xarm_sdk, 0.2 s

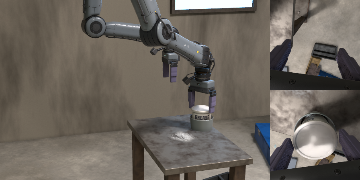R 434 -22 93, 0 0 -100, -50 87 0, 94. L 388 255 164, 0 0 -100, 0 100 0, 94. Camera -314 -1712 678, 25 93 -27, 96 -26 -1
right.set_servo_cartesian([434.1, -22.3, 93.4, 180.0, 0.1, -150.3])
right.set_gripper_position(850)
left.set_servo_cartesian([387.8, 255.0, 164.2, -180.0, 0.0, 180.0])
left.set_gripper_position(850)

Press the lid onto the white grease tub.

right.set_servo_cartesian([434.2, -22.3, 103.1, 180.0, 0.1, -150.3])
left.set_servo_cartesian([388.1, 255.0, 164.3, -180.0, 0.0, 180.0])
